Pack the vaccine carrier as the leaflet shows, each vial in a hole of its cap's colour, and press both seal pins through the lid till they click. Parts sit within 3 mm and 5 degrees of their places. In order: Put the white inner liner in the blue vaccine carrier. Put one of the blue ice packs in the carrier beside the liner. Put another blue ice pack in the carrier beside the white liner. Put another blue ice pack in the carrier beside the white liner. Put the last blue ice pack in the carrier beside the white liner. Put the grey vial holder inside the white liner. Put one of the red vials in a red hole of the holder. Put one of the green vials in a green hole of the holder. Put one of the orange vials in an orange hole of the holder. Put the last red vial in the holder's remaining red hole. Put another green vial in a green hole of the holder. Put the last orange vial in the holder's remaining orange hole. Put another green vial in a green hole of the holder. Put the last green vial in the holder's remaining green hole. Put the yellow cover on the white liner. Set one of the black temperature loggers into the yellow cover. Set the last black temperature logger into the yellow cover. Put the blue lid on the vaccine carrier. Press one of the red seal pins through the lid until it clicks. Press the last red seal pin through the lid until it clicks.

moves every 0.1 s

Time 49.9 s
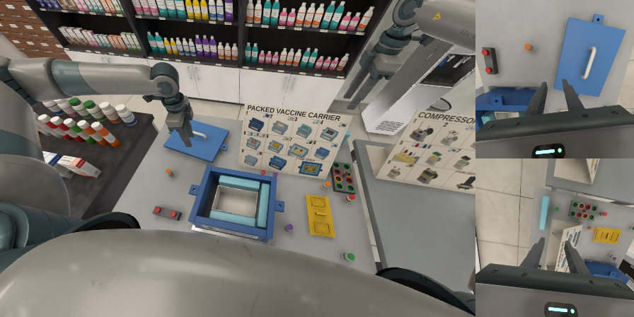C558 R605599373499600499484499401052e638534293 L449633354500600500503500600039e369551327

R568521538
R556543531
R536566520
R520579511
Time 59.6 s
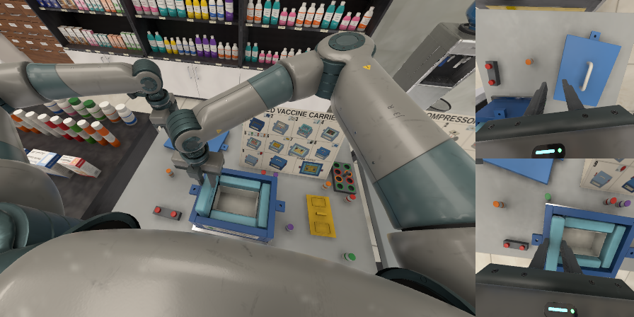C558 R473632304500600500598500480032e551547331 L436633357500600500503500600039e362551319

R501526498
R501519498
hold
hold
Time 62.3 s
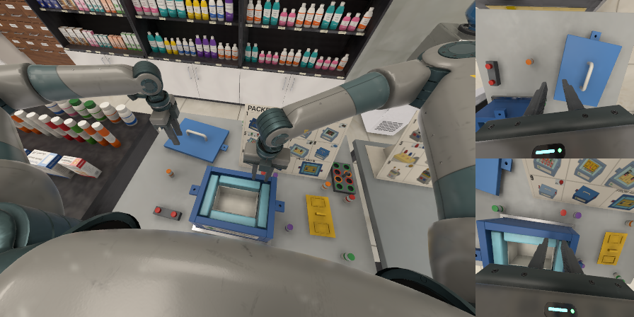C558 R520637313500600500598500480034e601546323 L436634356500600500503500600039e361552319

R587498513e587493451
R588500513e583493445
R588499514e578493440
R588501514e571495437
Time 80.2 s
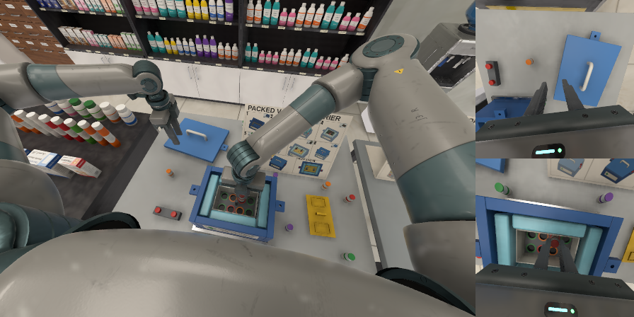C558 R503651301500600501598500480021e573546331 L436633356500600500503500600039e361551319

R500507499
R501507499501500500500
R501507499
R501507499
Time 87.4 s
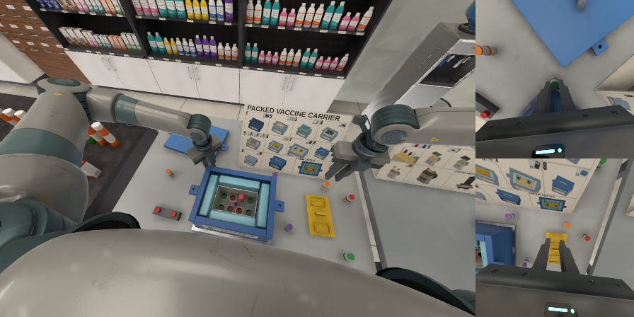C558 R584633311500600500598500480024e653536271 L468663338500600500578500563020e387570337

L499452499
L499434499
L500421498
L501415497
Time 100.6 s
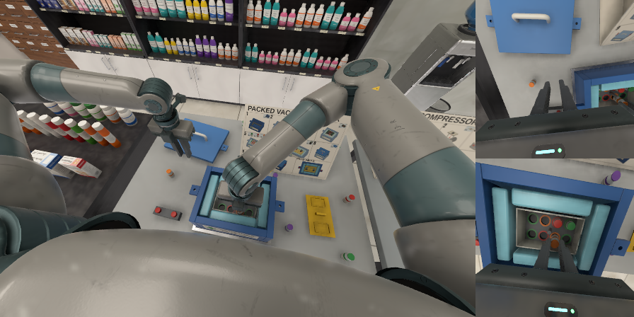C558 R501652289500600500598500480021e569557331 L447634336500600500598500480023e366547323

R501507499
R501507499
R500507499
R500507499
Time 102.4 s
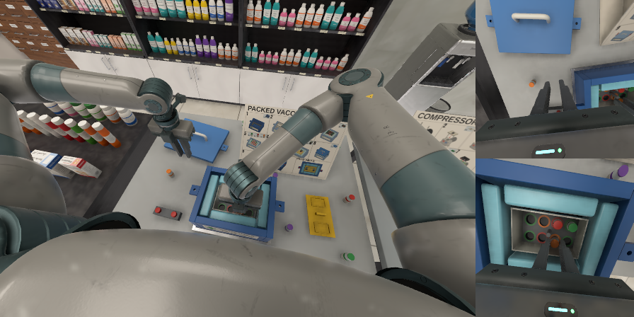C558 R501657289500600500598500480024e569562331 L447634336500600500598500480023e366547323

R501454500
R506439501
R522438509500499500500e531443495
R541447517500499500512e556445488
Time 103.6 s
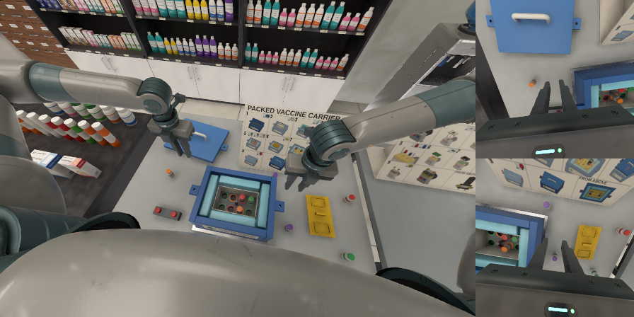C558 R548636302499600500599501484036e628538305 L447634336500600500598500480023e365547323

R587516500500498499500e573504421
R586516500500498499500e569514414
R586516499500498499500e560521410
R587516499500498499500e551521409
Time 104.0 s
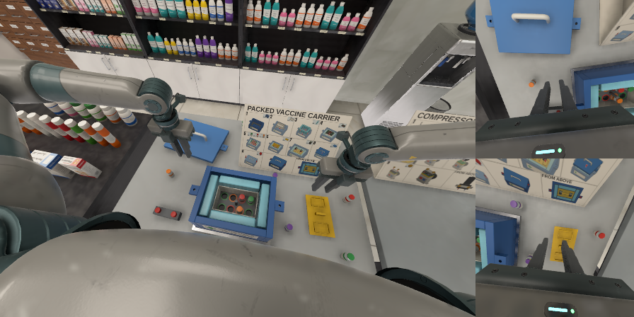C558 R578642303499600499599501487036e650542279 L447634337500600500598500480023e365547323

R587516499501497499500e541523410
R587516499
R585517499501498499500
R579518499500498499500
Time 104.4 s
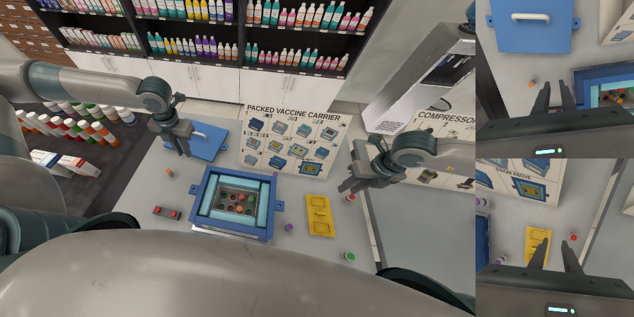C558 R605647303499600500599501489036e662547251 L447633337500600500598500480023e365547323

R560521499
R539523499
R520518500
R509511500
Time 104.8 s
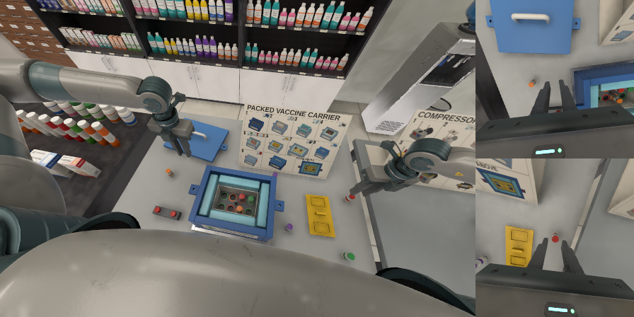C558 R618653303499600499600501491036e664550241 L447633337500600500598500480023e365547323

hold
hold
hold
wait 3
R498499499
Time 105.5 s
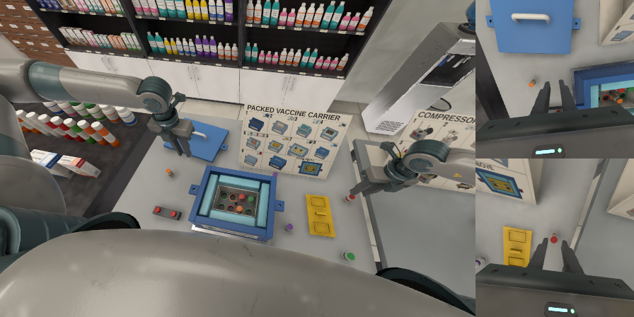C558 R618654303500600500600500490036e664551241 L447633337500600500598500480023e365547323

R498498500
hold
hold
R499499499
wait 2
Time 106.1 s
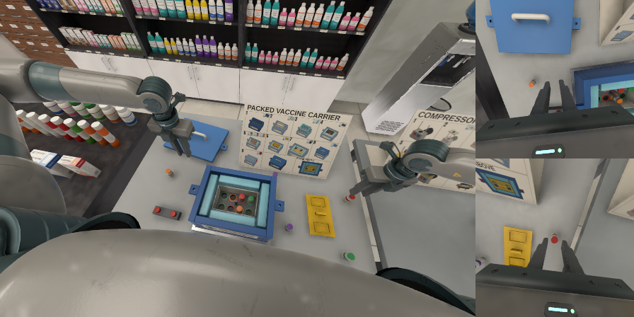C558 R618654303500600500600500490036e664551241 L447633337500600500598500480023e365547323

R499504498
R499508498
R499515497
R499519497
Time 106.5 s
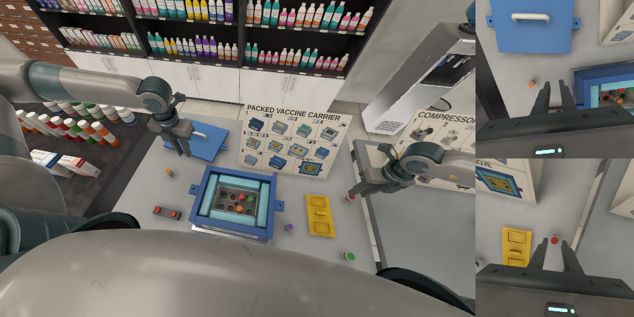C558 R618657303500600500600500490036e664551242 L447633337500600500598500480023e365547323

R499521498e498510508
R499520499e498510508
R499515499
hold
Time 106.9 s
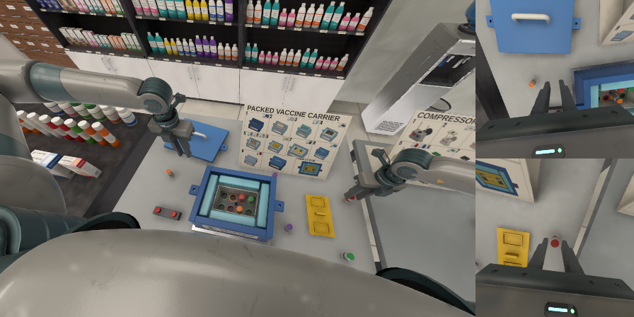C558 R618664303500600499600500490036e663555244 L447634337500600500598500480023e365547323

hold
R500500499501500499478
hold
hold
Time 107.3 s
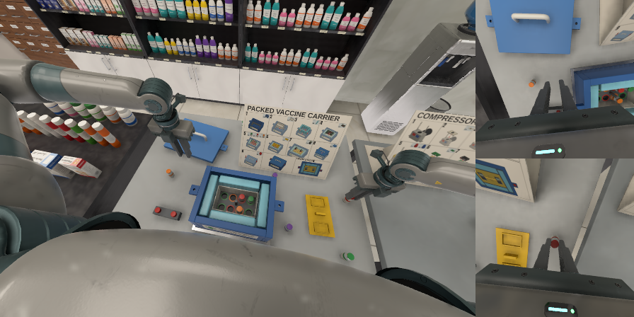C558 R618664303500600500600500490021e663556244 L447634337500600500598500480023e365547323

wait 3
R499499499500500500490
R499497499
R499487499
R496475500
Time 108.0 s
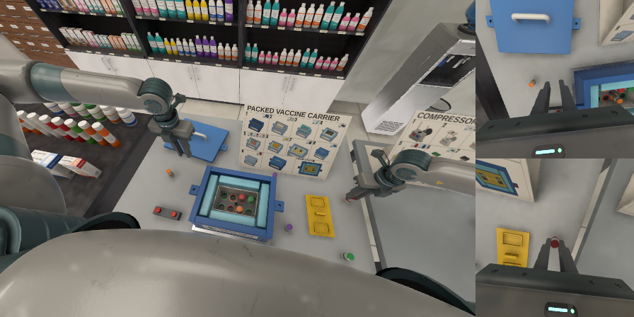C558 R618664302500600500600500490021e663555243 L447634337500600500598500480023e365547323

R481463501
R463455502
R444454503500501500500
R431456503e488487552
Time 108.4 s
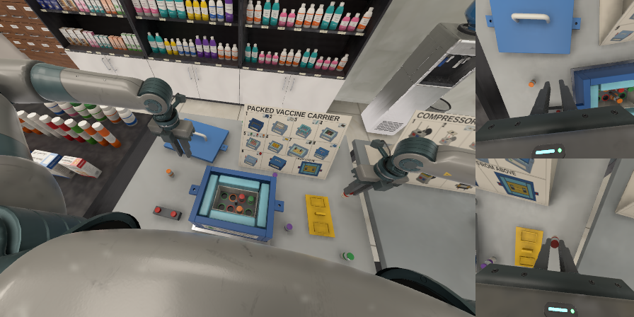C558 R606650304501600501599499490021e663553246 L447634337500600500598500480023e365547324

R424460503499502500500e481485565
R421462503e476482573
R419464502499502501500e469483577
R418466501500502501500e461484580
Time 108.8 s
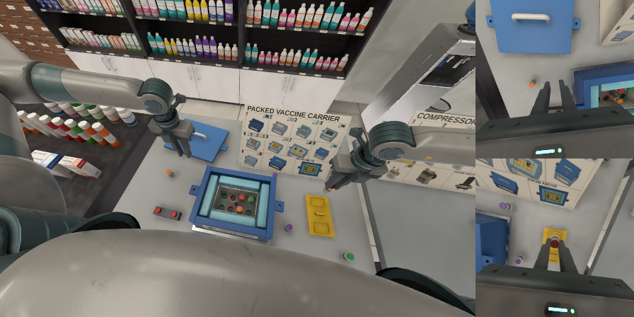C558 R582638305501600500599499488021e657548267 L447634337500600500598500480023e365547323

R417469498500502501500e452484582
R416472495500502501500e442486583
R416475493e434487581
R415478490500502501500e427488578
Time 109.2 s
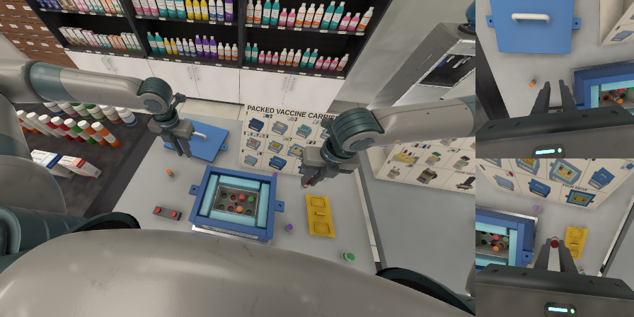C558 R556629304501600501599499486021e640542293 L447633337500600500598500480023e365547323

R414482487499502501500e418490574
R414486485e409492568
R414490483500502501500
R414493481500502501500
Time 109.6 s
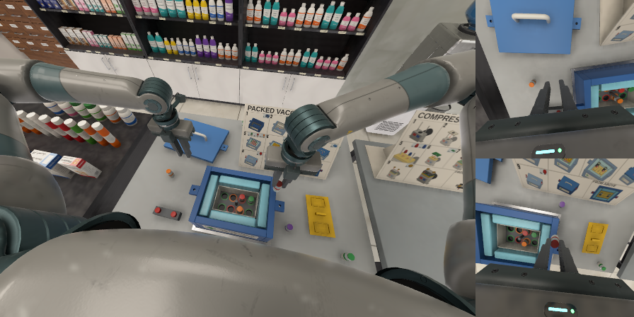C558 R530625300501600500599499484021e613539316 L447634336500600500598500480023e365547323

R414497478500502501500
R415501477500502501500e397507535
R420513477500502501500e402516526
R428528479500502501500e413526518
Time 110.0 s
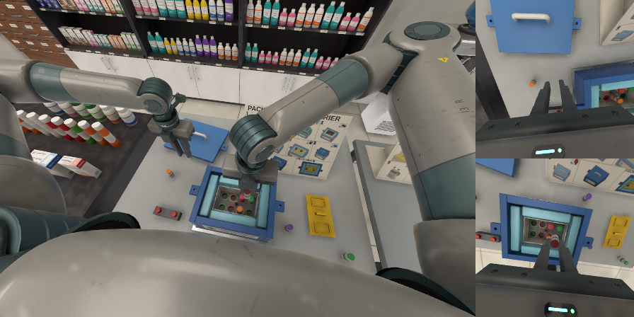C558 R504627294501600500598499481021e581541329 L447634336500600500598500480023e366547323

R446547484
R465560489
R482559494
R493549497
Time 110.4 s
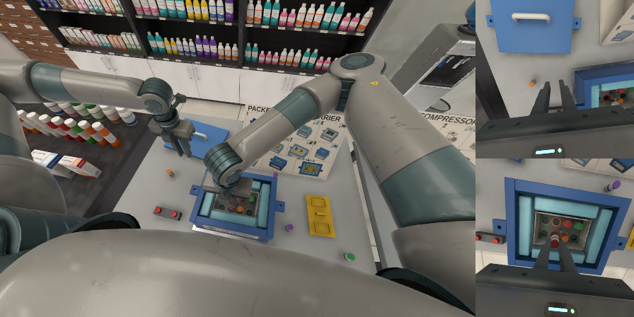C558 R492644291501600500598499480021e564554331 L447634336500600500598500480023e366547323

R499531498
hold
R501506499
hold
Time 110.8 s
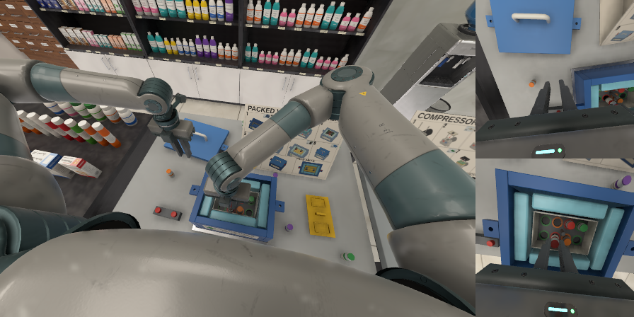C558 R492649291500600500598500481021e563561331 L447634336500600500598500480023e366547323

hold
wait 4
R502500498
hold
hold
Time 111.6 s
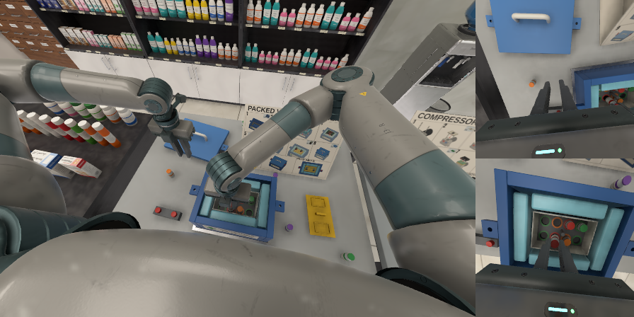C558 R492650291500600500598500480021e563561331 L447634336500600500598500480023e366547323

hold
R501499499
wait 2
R501500499
R500502499
R500505498500500501500
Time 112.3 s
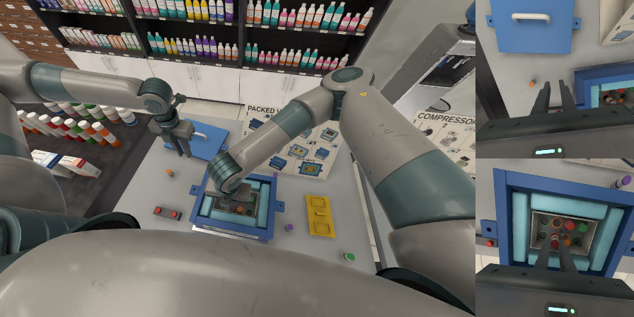C558 R492650291500600500598500480021e563561331 L447634336500600500598500480023e366547323

R499506498
R499507498
R500507498
R500508498
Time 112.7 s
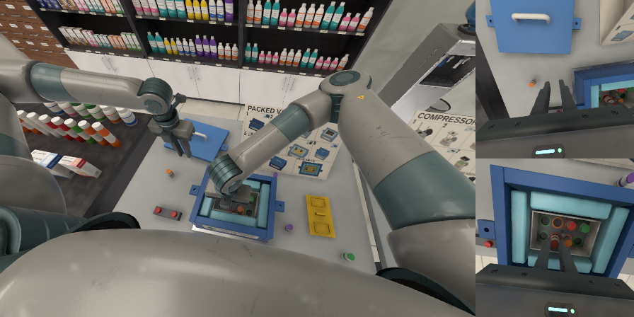C558 R492653291500600500598500481021e563563331 L447634336500600500598500480023e366547323

R501508499
R501508499
R501507499
R501507499
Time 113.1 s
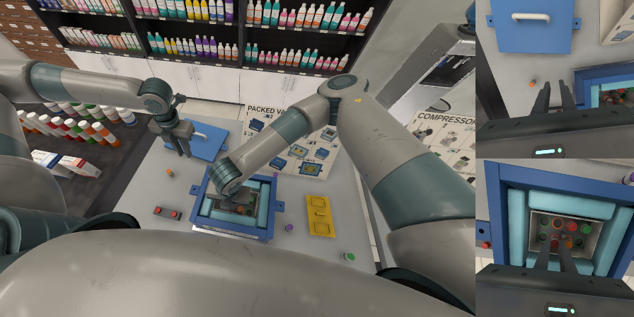C558 R492655291500600500598500481021e563565331 L447634336500600500598500480023e366547323

R501507499
R501507499
hold
hold
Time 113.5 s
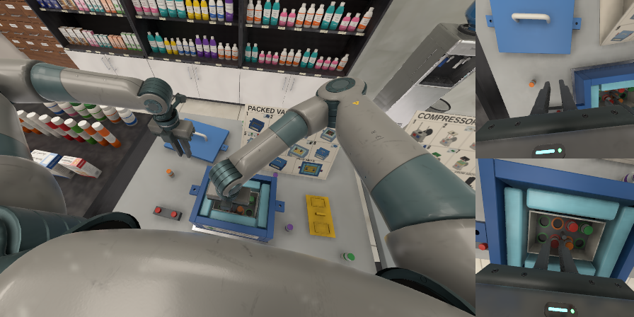C558 R492657291500600500598500481021e563567330 L447634336500600500598500480023e366547323

hold
R500500499
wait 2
R500500499500500501510
R501500499500500501503
hold
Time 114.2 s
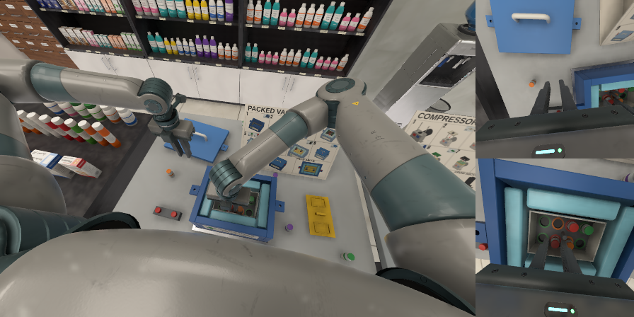C558 R492658291499600500598501480026e563567330 L447634336500600500598500480023e366547323

hold
hold
hold
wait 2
R501487499 L492496500
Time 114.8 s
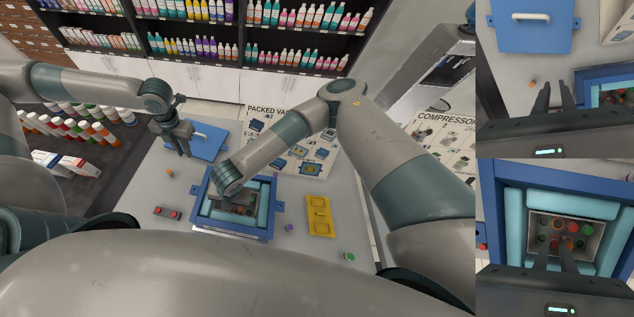C558 R492658291499600500598501481024e564567330 L447634336500600500598500480023e366547323

R505474501 L483493502
R519462510501502500500 L468489505
R536457520500504500500e548457499 L460489506
R555458531500505499500 L464497506
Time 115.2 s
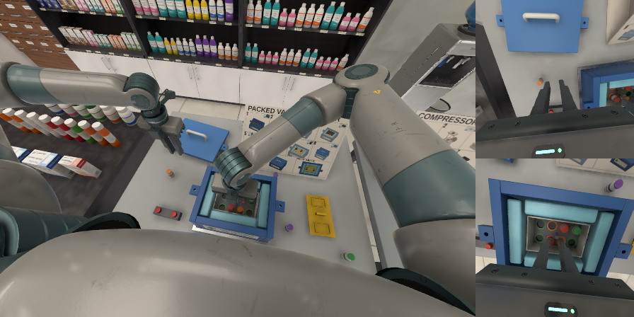C558 R498647295499600500598501478024e570559331 L438631338500600500598500481023e360546316

R566462537500506500513 L475506504
R573465540500506500500 L487509502
R575467542500507500500
R575468542500507499500
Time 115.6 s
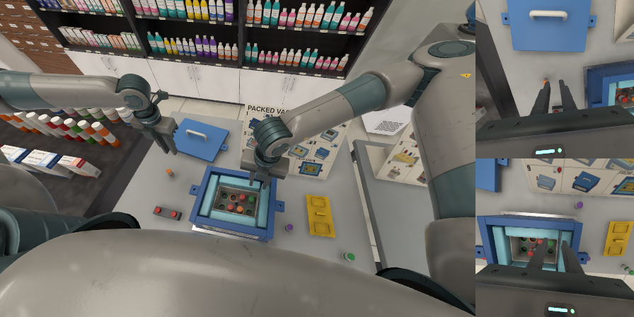C558 R520635307499600500596501472037e597546324 L432633339500600500598500480023e355548311

R575468542500507499500e580468456
R575468542500507499500e575470452
R575468542500507499500e568474450
R576469542500507499500e561478449
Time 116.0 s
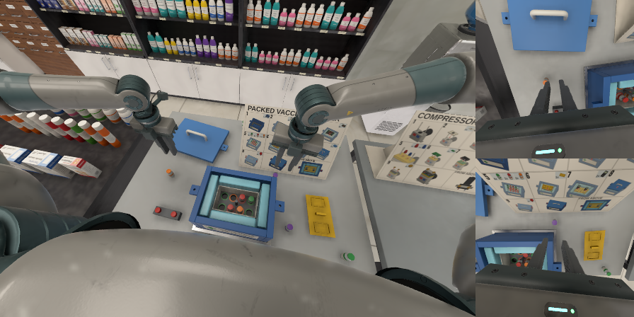C558 R543626321499600500594501465037e622537310 L432634339500600500598500480023e354548311

R576469542500507499500
R576468542500507500500
R576468542501507500500
R576468542501506499500
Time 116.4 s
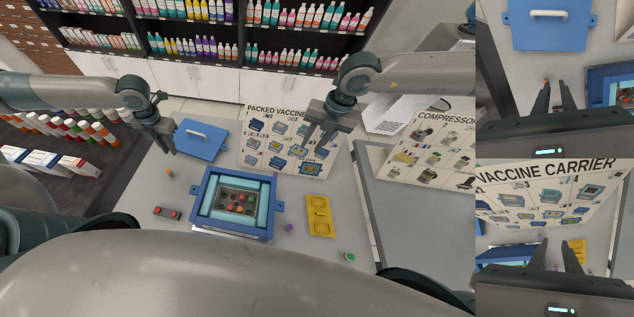C558 R566616334499600500591501458037e638532294 L432633339500600500598500480023e354548310

R576468542501506499500e524493468
R575468542500507499500e518492474
R575468543500507499500e513492480
R575468543500507499500e508493486
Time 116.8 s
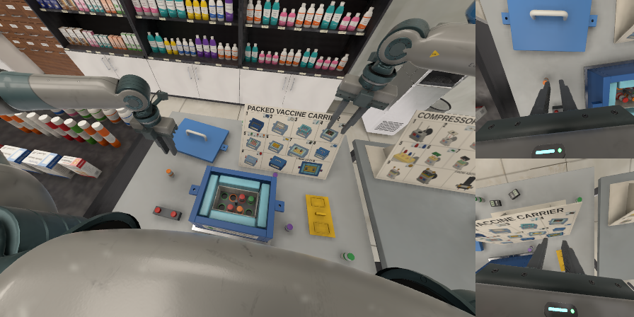C558 R589607348499600500587501452037e645530284 L432633339500600500598500480023e354548311

R576469543501507499500e504494492
R576471543501507499500e500495498
R575478542501507499500
R567502538501506499500
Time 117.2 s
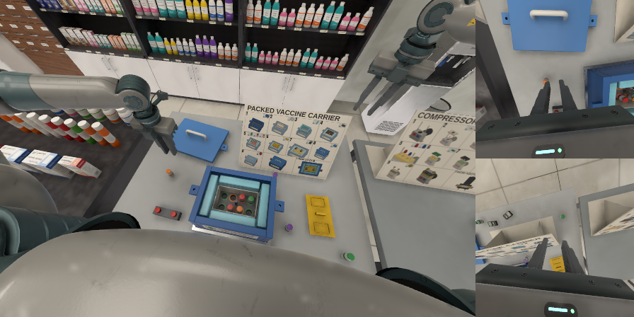C558 R613598361499600500584501445037e646528282 L432633339500600500598500480023e354548311

R556530531500505498500
R537559521
R521577511
R508587504e497540512
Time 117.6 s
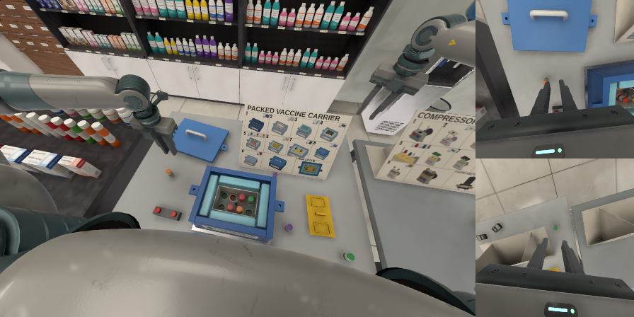C558 R625615368499600499582500442037e645536285 L432633339500600500598500480023e354548310

R502591500e496540511
R499590499e494541512
R499586499e492543512
R499573499e492538510
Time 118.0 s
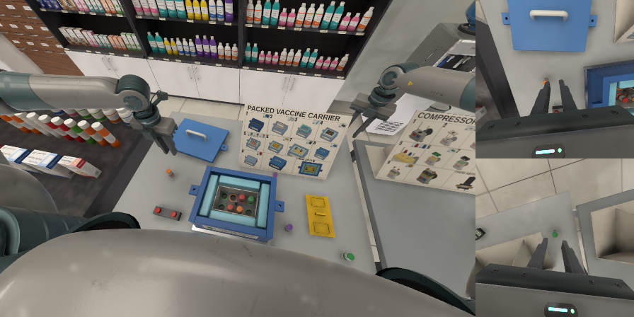C558 R625640368500600499582499442037e644548289 L432633339500600500598500480023e354548310

R499557499501500500500e492529509
R499535498
hold
hold
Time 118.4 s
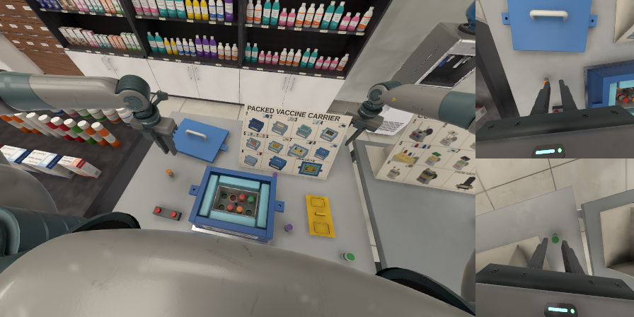C558 R625654368500600500582500442037e642555290 L432633339500600500598500480023e354548310

R500501499
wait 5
R499498499
hold
R499499499
hold
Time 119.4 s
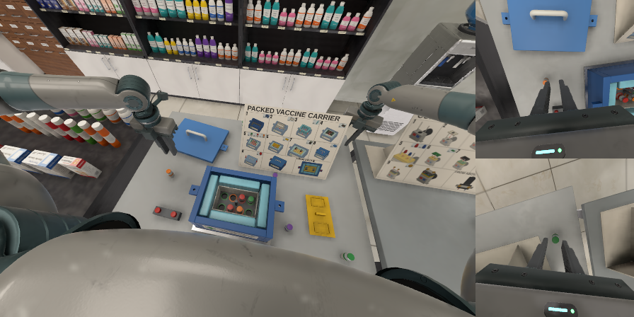C558 R625655368500600500582500442037e642556291 L432634339500600500598500480023e354548310

hold
R500503498
R500508497
R501515496
R501519497
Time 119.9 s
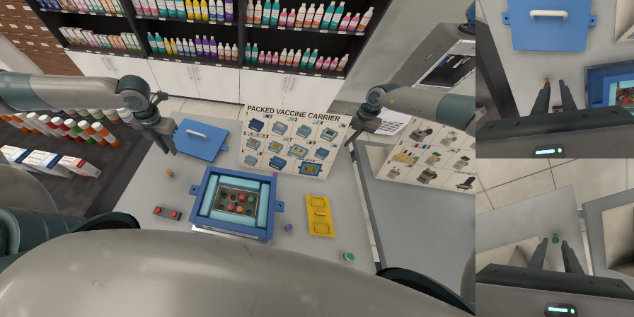C558 R625657368500600500582500442037e642557291 L432634339500600500598500480023e354548310

R501521498
R500520498
R499515498
R499508499
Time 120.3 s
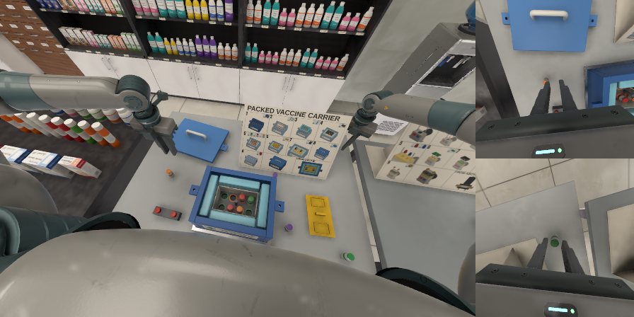C558 R625663367500600500582500442037e641560291 L432634339500600500598500480023e354548310

hold
R500500499500500500477
hold
hold
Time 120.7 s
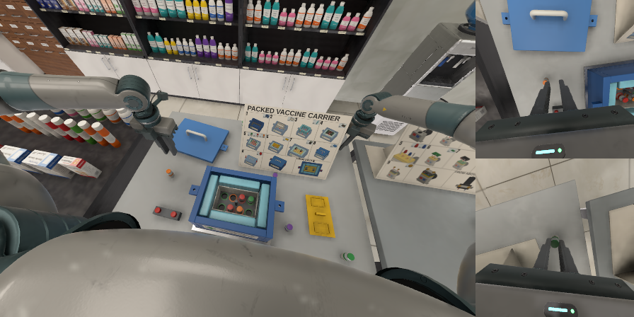C558 R625664368500600500582500442021e641561292 L432634339500600500598500480023e354548310

hold
hold
R500499499501500500490
hold
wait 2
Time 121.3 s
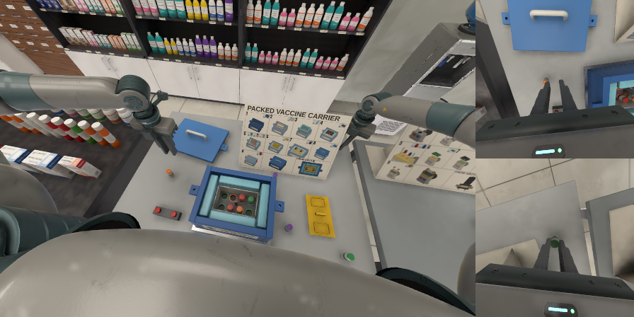C558 R625664368500600500582500442021e641561291 L432634339500600500598500480023e354548310

R500487499
R500472499
R500450499
R500432499 L500499498501500500500
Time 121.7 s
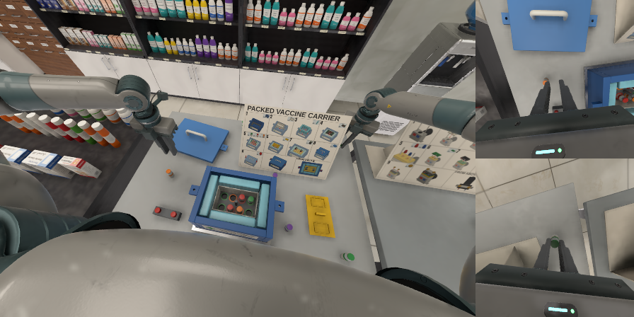C558 R625660367500600501582500442021e643557290 L432634339500600500598500480023e354548310

R500419498e507460492
R500412498e505456493
R499410498
R499409497
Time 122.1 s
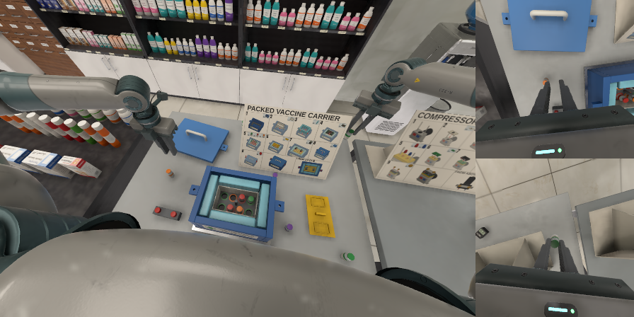C558 R625632368500600501582501442021e646544286 L432633339500600500598500481023e354548310

R494412490499500500500
R485418480499499500500
R472438463499497500500
R459459448499495500500e512479474
